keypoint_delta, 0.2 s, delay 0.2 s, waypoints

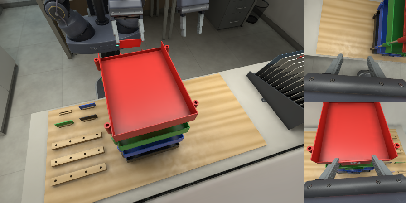R -71 370 491, 15 70 -69, -95 -9 -30, 79. L 171 397 582, 13 91 -40, -95 0 -30, 60. Base. Camera 749, 2 85 52, 100 -3 0

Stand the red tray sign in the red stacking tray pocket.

R502501496495500499504501501 L500499498498502503499502502 B500500500
